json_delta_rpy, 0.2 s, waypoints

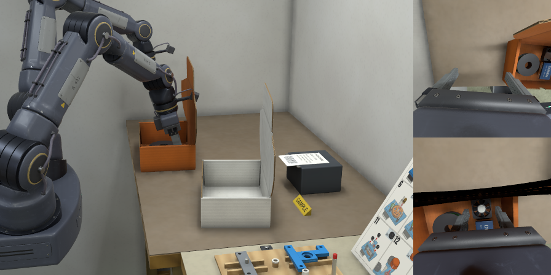R 461 172 893, 25 -2 -97, -8 -100 0, 60. L 421 451 979, 19 -7 -98, -8 -100 5, 110. Base. Camera 249 -1378 1459, 18 93 -32, 98 -19 0

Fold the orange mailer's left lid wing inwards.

{"right": {"position": {"x": -4.0, "y": 1.2, "z": 47.0}, "rotation": {"roll": -0.1, "pitch": 0.1, "yaw": 0.0}, "grip": 0.32}, "left": {"position": {"x": 38.4, "y": 23.0, "z": -3.2}, "rotation": {"roll": -5.3, "pitch": 8.1, "yaw": -1.4}}}
